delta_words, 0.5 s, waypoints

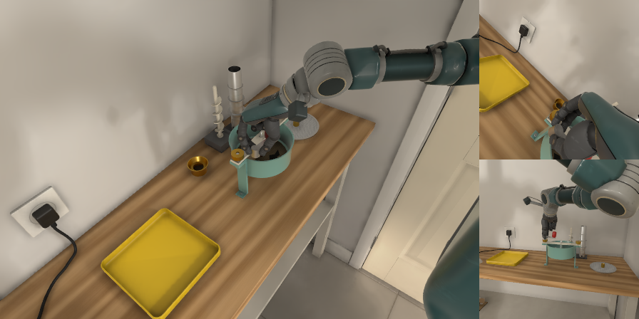R 17 460 485, -7 100 -6, -92 -4 39, 10, tips 15 36 123, 23 61 125, 5 59 124, -10 42 56, -22 42 51. Base. Camera 640, -3 71 70, 100 4 0

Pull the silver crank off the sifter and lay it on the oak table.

R left 15 down 60 near 96 tipnear 5 ccw 1 tipleft 5 close 10t501531485i498483493m500486492r499501500l500500500 B500500500
